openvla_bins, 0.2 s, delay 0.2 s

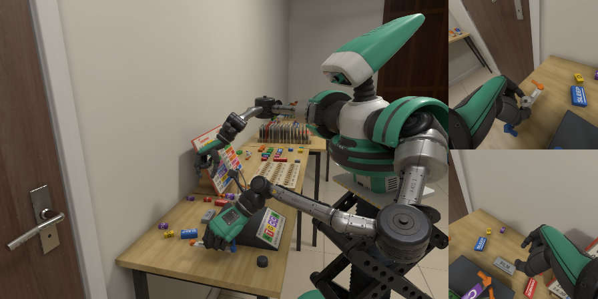R -65 93 1059, -2 100 -3, -98 -2 18, 16, tips 15 25 124, 15 69 125, 7 43 74, -10 40 66, -21 39 59. L -32 270 833, -26 80 54, 75 -19 64, 10, tips 15 -29 124, 16 -64 125, 7 -43 71, -10 -40 63, -21 -39 57. Base. Camera 519, -4 -97 -25

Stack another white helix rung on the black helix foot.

120 132 142 123 171 142 44 128 128 128 128 128 128 128 128 128 128 128 128 128 128 128 135 88 131 129 120 125 0 128 128 128 128 128 128 128 128 126 128 128 127 128 128 127 128 128 128
